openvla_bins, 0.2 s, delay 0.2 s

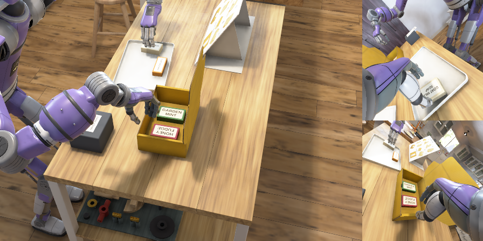R -117 -14 1291, 15 70 69, 67 -59 45, 29, tips 15 25 125, 21 69 125, 4 69 126, -12 69 122. L -125 -336 1729, 9 71 70, 29 -69 66, 66, tips 15 -6 124, 21 -87 126, 4 -87 125, -12 -88 122. Base. Camera 1088, 1 -69 -72

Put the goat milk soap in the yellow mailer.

128 128 128 128 128 128 76 128 128 128 128 128 128 128 128 128 128 128 128 127 136 136 128 128 128 176 128 128 128 128 128 128 128 128 128 128 128 128 128 128 128
